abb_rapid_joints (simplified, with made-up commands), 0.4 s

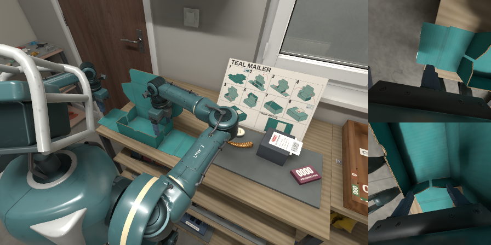R joints 102 18 -95 91 101 -89 -13, 452 -29 84, 0 0 -100, 100 -9 0, 82. L joints 94 61 -85 103 95 -99 38, 446 303 85, -1 0 -100, -9 -100 0, 0. Torso joints 258. Base. Camera -87 -375 701, 66 30 -69, 39 -92 -2
T_ROB_R: MoveAbsJ [102.1,18.4,-95.0,91.4,101.5,-89.0,-12.7], v10, fine, tool0;
T_ROB_R: g_MoveTo 81.8;
T_ROB_L: MoveAbsJ [94.4,60.5,-84.9,103.0,94.5,-99.0,37.9], v10, fine, tool0;
T_ROB_L: g_MoveTo 0.0;
Set_torso [258.2];
Set_base [0.0,0.0,0.0];

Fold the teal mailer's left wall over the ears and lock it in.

T_ROB_R: MoveAbsJ [101.1,18.2,-95.5,90.6,101.3,-88.4,-13.4], v20, fine, tool0;
T_ROB_R: g_MoveTo 82.0;
T_ROB_L: MoveAbsJ [88.3,60.4,-86.4,89.8,89.5,-92.8,24.3], v300, fine, tool0;
T_ROB_L: g_MoveTo 0.2;
Set_base [-0.2,0.0,0.0];
